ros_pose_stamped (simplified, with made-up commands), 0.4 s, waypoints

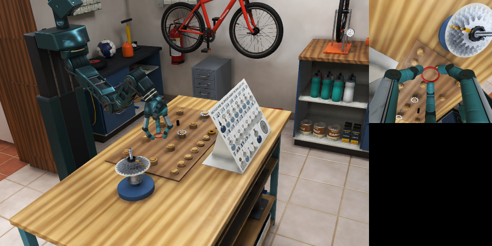R 670 -121 200, 0 0 -100, -99 -16 0, 37, tips 0 -26 152, 23 13 152, -23 14 152. Base. Camera 1486 -1037 849, -53 72 -45, 82 57 -7
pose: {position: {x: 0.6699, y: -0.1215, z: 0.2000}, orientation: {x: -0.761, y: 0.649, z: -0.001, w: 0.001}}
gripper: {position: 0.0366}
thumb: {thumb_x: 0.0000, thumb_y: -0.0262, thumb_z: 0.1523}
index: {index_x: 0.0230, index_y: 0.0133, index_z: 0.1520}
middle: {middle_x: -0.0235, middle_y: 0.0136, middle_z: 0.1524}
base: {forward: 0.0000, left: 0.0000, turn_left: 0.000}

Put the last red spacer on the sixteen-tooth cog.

pose: {position: {x: 0.6492, y: -0.2171, z: 0.2184}, orientation: {x: -0.709, y: 0.706, z: 0.000, w: -0.002}}
gripper: {position: 0.0219}
thumb: {thumb_x: 0.0000, thumb_y: -0.0230, thumb_z: 0.1518}
index: {index_x: 0.0180, index_y: 0.0123, index_z: 0.1510}
middle: {middle_x: -0.0182, middle_y: 0.0112, middle_z: 0.1503}
